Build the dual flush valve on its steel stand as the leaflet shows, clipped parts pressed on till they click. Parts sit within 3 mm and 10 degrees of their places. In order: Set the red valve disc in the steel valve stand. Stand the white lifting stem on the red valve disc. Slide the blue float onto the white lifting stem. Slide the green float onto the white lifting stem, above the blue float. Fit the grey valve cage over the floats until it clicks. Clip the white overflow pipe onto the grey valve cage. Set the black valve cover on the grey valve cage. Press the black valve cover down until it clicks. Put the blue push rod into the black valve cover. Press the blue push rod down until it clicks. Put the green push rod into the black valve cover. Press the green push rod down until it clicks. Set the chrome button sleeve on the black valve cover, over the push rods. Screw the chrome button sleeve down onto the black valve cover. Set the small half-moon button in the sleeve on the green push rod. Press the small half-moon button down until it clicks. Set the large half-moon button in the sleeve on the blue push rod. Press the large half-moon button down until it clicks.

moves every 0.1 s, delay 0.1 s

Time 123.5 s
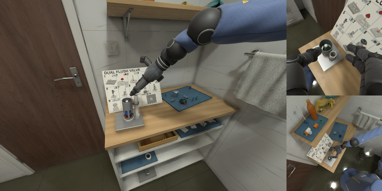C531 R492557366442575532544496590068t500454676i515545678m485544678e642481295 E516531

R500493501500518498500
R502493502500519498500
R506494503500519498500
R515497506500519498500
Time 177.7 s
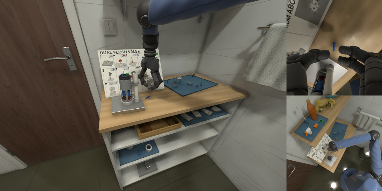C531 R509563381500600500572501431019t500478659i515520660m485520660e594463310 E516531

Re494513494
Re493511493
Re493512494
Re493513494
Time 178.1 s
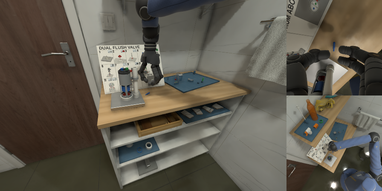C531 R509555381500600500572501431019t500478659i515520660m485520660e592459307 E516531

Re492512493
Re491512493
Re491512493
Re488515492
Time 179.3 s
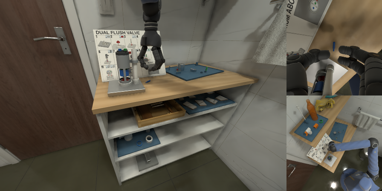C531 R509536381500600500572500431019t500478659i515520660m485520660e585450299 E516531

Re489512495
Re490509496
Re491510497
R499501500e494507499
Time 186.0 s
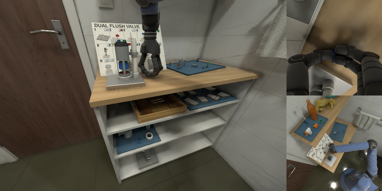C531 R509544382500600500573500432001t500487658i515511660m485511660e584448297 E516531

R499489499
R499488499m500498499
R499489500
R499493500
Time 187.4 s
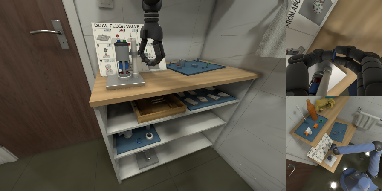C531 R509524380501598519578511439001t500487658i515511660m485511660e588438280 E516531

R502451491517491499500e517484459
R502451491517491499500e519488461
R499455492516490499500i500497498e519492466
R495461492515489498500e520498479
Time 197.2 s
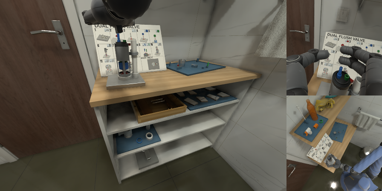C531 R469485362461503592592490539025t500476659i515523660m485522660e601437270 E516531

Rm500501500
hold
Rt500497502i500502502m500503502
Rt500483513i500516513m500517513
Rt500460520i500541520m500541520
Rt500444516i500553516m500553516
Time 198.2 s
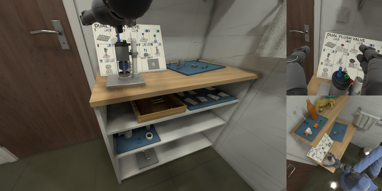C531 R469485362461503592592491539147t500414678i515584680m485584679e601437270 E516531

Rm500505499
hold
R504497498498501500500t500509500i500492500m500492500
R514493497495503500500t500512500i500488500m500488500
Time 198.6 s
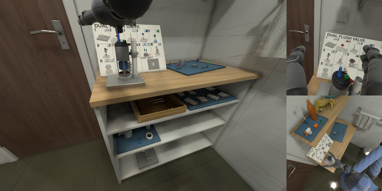C531 R469485362461503592592491539152t500408677i515590678m485590678e602437270 E516531

R527490497492505500500t500511500i500489500
R537493497489507499500t500509499i500490499m500490499
R543498498487508499500t500507499i500489499m500490499e528502476
R546503500486509499500t500506500i500489500m500489500e526503478
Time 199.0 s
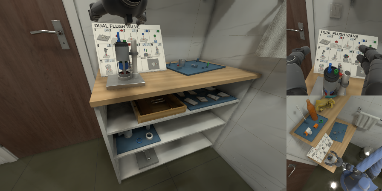C531 R483483361469515594595495532130t500422677i515575678m485575678e613438261 E516531

R547507501485510499500t500506500i500488500m500489500e525506482
R548510501485510498500t500507500i500487500m500488500e524508485
R547512498486510498500t500508500i500488500m500488500e523508486
R546515495486509499500t500508500i500488500m500488500e522508487
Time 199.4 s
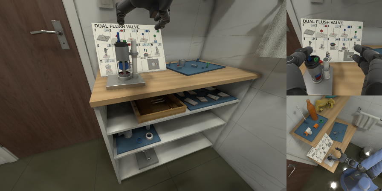C531 R504487361482535592598500519108t500430677i515560678m485562678e624441254 E516531

R544519491487508499500t500508500i500488500m500488500e522509487
R541523488489508499500t500509500i500488500m500488500e521509487
R540525485490507498500t500509500i500488500m500488500e520510488
R539526485490507498500t500510500i500488500m500488500e521511488
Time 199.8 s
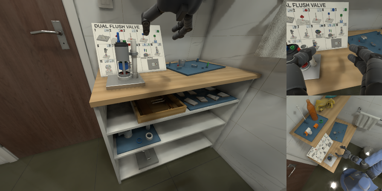C531 R523497357492550586600502508084t500440677i515546678m485548678e633445248 E516531

R539526485490507499500t500510500i500488500m500488500e521512489
R538527484490507499500t500511500i500488500m500488500e522513489
R538525484490506499500t500512500i500495500m500490500e521513489
R535524486490506499500t500512500i500495500m500495500e520513490
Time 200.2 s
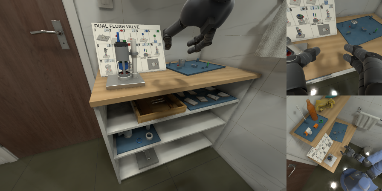C531 R541509350500562579600502499058t500452677i515533678m485534678e643451243 E516531

R531521488492505499500t500512500i500497500m500496500e517512492
R524517490493504499500t500512500m500498500
R515510493495503499500t500507498i500494498m500493498
Rt500503500i500499500m500499500
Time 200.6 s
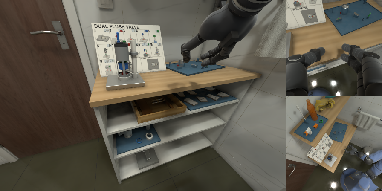C531 R554518345505570571600501492039t500467677i515529678m485529678e648455241 E516531

Rt500507498i500495499m500495499
Rt500515496i500490498m500490498
Rt500501501i500502501m500502501
Rt500496502m500505501
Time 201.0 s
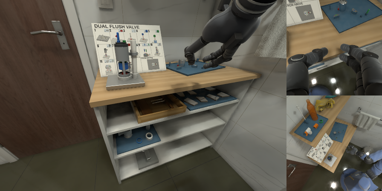C531 R555518344506571570600500492022t500477674i515522676m485521677e648455241 E516531

hold
R499497499
R499494499i500501500e503498498
R499491499e503493499
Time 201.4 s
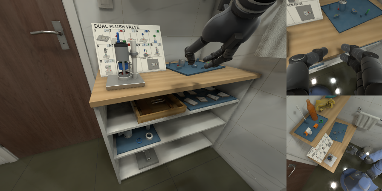C531 R555518344506571570600500491035t500471677i515528678m485528678e648454240 E516531

R499488500e503490500
R499485500e503488500
R499481499e503484500
R499477499e503481500
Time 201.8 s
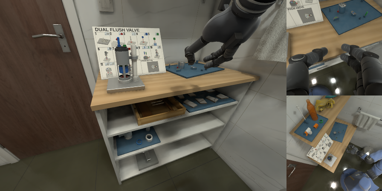C531 R555518344506571570600500491035t500471677i515528678m485528678e648454240 E516531

R499475499e502480499
R499473500e502480498
R498473500e502480499
R498475499e502481500
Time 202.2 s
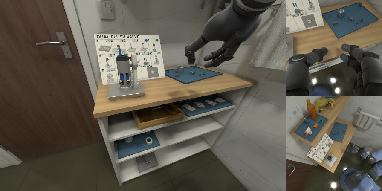C531 R555517344506571570600500491035t500471677i515528678m485528678e648454240 E516531

R499478499e503482499
R499479499e503482499
R499479499e503482500
R499478499e502481500
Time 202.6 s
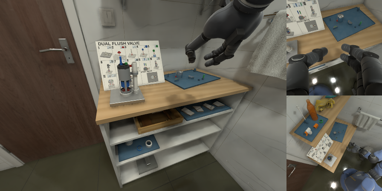C531 R555516344506571570600500491035t500471677i515528678m485528678e648454240 E516531

R499479500e503481500
R498478499e503481500
R498477499e502481499
R499477499e502481499
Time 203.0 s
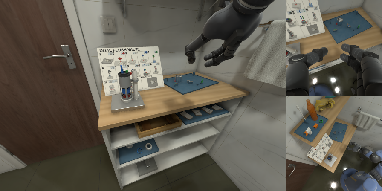C531 R554516344506571570600500492035t500471677i515528678m485528678e648453240 E516531

R499477499e503481499
R499478500e503481500
R499479500e503481500
R498478499e503481500
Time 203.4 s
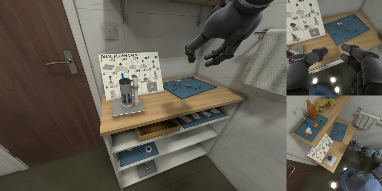C531 R555516344506571570600500491035t500471677i515528678m485528678e648453240 E516531

R498477499e503481500
R499477499e503481499
R499478499e503481499
R498477499e503481499
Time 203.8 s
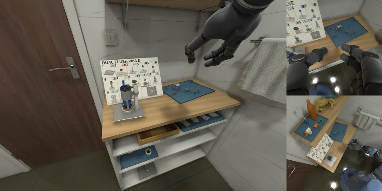C531 R555517344506571570600500491035t500471677i515528678m485528678e648453240 E516531

R498478499e503482500
R499477499e503482500
R499478500e503482500
R499478500e503481499
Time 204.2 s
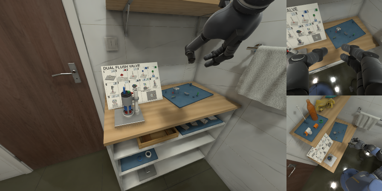C531 R555516344506571570600500491035t500471677i515528678m485528678e647454240 E516531

R498478499e503481499
R498477499e503481499
R498478499e503482500
R499479499e503482500
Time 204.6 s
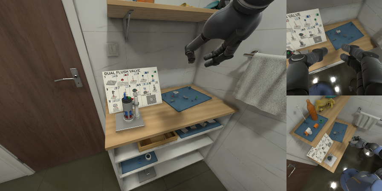C531 R554516344506571570600500491035t500471677i515528678m485528678e647453240 E516531

R499478499e503482499
R499477499e503482499
R498478499e503482499
R498478499e503482500
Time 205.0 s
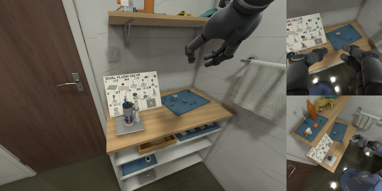C531 R555516344506571570600500491035t500471677i515528678m485528678e647453240 E516531

R498477499e503482500
R498478499e503482499
R499480499e503482499
R499481499e504482500
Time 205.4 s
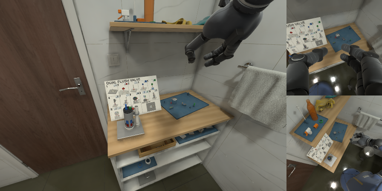C531 R554516344506571570600500491035t500471677i515528678m485528678e647453240 E516531

R498484500e504483501
R498488500e504488501
R498491499e504494500
R499493499
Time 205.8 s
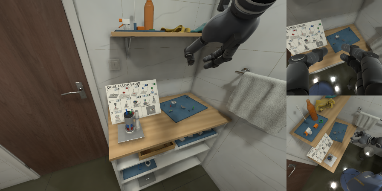C531 R554519344506571570600500491035t500471677i515528678m485528678e647455241 E516531

R499496499
hold
hold
hold
B500506503
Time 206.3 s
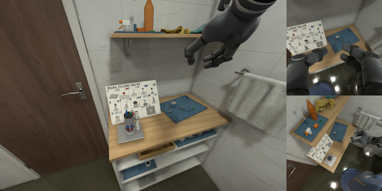C531 R554518344506571570600500491035t500471677i515528678m485528678e647455241 E516531

B499518508
B498531513
B497543518
B497553523
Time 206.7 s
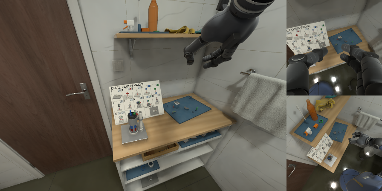C531 R553518345505571570600501492035t500471677i515529678m485529678e642454244 E516531

B496559526
B495562527
B496562526
B496558525
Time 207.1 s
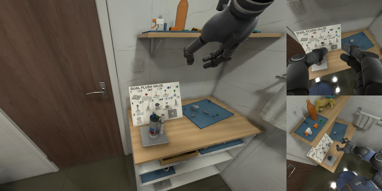C531 R554518344506571570600500492035t500471677i515529678m485528678e644455243 E516531

B496551522
B497541518
B499529513
B500516507
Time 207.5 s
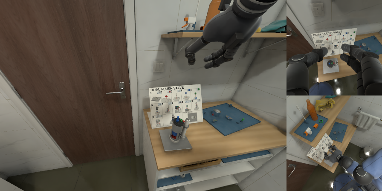C531 R555518344506571570600500491035t500470677i515529678m485528678e648455240 E516531

hold
hold
hold
hold
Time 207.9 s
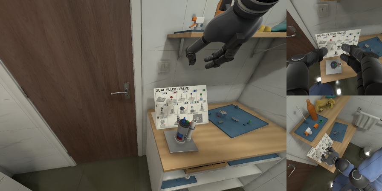C531 R555518344506571570600501491035t500470677i515529678m485529678e648455240 E516531

hold
hold
hold
R499499499
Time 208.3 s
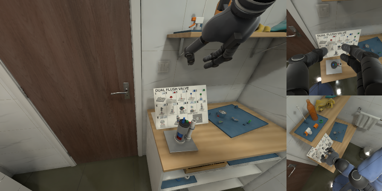C531 R554518344506571570600500491035t500470677i515529678m485528678e648455240 E516531

E490501
E466505
E432509
E401514
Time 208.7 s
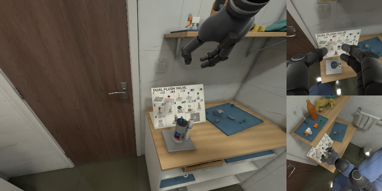C532 R545518348501571571600500499035t500470677i515529678m485528678e646454252 E511531

E382516
E380517
E397514
E428510
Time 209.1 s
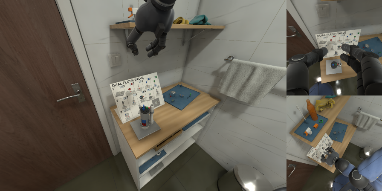C535 R484516356468571563589500546035t500470677i515529678m485528678e617453317 E484535

hold
hold
hold
hold
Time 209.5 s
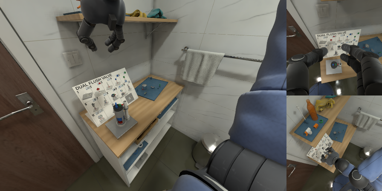C537 R460516351457571556579500561035t500470677i515529678m485528678e599452338 E473537

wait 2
R500500499
R504505506
R510512516500501499500
R515519525500502498500
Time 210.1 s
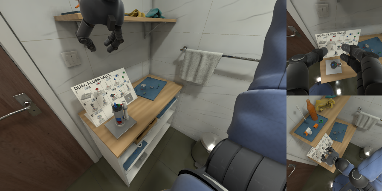C537 R461517354457571556579500561035t500470677i515529678m485528678e600455341 E473537

R518523530501502498500e517522515
R520526533501502498500e522519506
R521526534501503498500e524516501
R521526534501503498500e521520507
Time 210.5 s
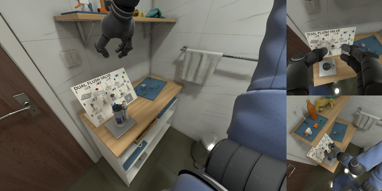C537 R469528367461572557581498559035t500470677i515529678m485529678e608462343 E473537

R521527536501503498500e520526513
R521528537501503498500e519530515
R521528536501502498500e518531514
R521526536501503497500
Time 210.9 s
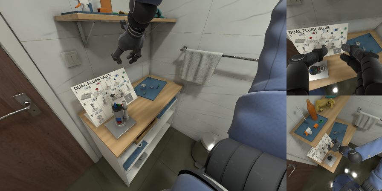C537 R479541384465573559583495556035t500470677i515529678m485529678e615473349 E473537

R521526536501503497500
R521526535502503497500
R522527536502504497500e513525509
R522526536501505496500
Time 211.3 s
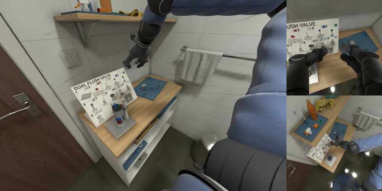C537 R488553400470574561585491553035t500470677i515529678m485528678e620484354 E473537

R521525536501505496500
R521525536501505496500
R522526536501505496500e506519508
R522526537501505496500e504517507
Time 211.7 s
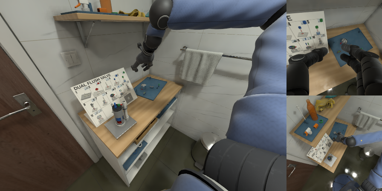C537 R498565416479575562587486547035t500470677i515529678m485529678e623492358 E473537

R521525537501505496500
R521526536501505495500
R522525536501505495500
R522526536501505496500e500516508
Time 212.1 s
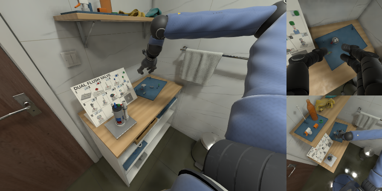C537 R508577433488576564589480540035t500470677i515529678m485528678e623499362 E473537

R523526536501506496500e499514508
R524526534501506495500e497514509
R524527533501505495500
R524526531501505495500e497521511
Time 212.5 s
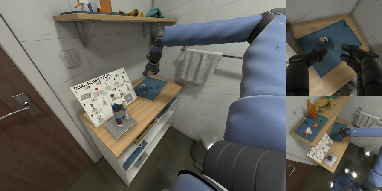C537 R519590448499577564591474533035t500470677i515529678m485528678e622505365 E473537

R524526529500506495500e496519511
R524527529500506495500e494514510
R524527529500506495500
R524526529500506495500
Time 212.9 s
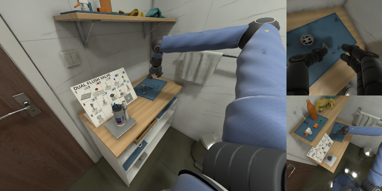C537 R530603462509577563591468526035t500470677i515529678m485529678e619511369 E473537

R524526527500505495500
R520521523500504496500
R515515517501504497500
R508507509
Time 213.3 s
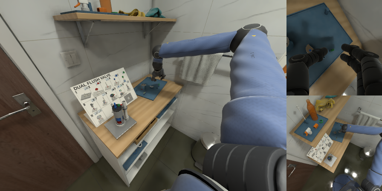C537 R540614473519577561590462520035t500470677i515529678m485529678e615515373 E473537

hold
hold
R499498499
hold
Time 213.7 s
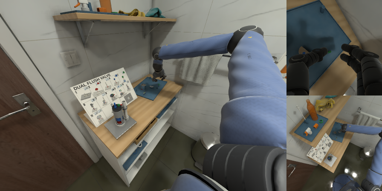C537 R542615474520576561590461519035t500470677i515529678m485528678e615515373 E473537

hold
R498497499
R498497499
hold
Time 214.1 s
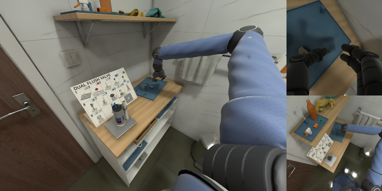C537 R541615475520576561590461519035t500470677i515529678m485528678e615515373 E473537

hold
R500506500t500506500i500495500m500495500e496502503
R500513501e496506504
R500516501500500499500t500506500i500495500m500495500e499516506
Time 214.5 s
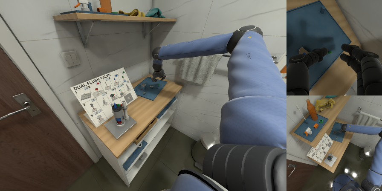C537 R542617475521576561590461519031t500473677i515527678m485527678e614516374 E473537

R501516501t500504500i500495500m500495500e503524506
R501513502500500500500t500507498i500494499m500495499e503519504
R501511502t500501500i500497500m500497500
R501508503i500499500m500499500
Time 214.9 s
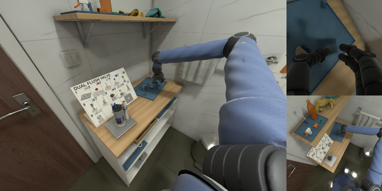C537 R542624476521577561590460519018t500480676i515520678m485521678e614522376 E473537

R501509502
R501508502
R501506501
R500502500
